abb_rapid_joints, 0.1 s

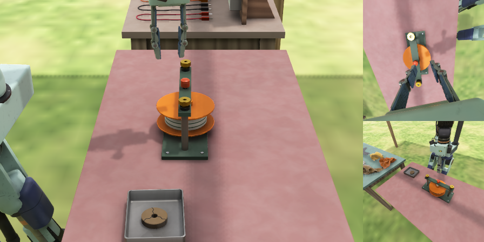R joints -45 21 -19 105 9 55 99, 431 234 245, 0 2 -100, -97 -23 -1, 45. Torso joints 395. Base. Camera 570 -1074 805, -7 86 -50, 100 8 -1
MoveAbsJ [-45.3,20.7,-19.0,105.1,9.4,54.9,99.0], vmax, fine, tool0;
g_MoveTo 44.6;
Set_torso [395.1];
Set_base [0.0,0.0,0.0];

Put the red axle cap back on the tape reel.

MoveAbsJ [-45.9,18.2,-19.2,107.5,8.5,55.3,99.7], vmax, fine, tool0;
Set_base [-0.1,-0.1,0.0];
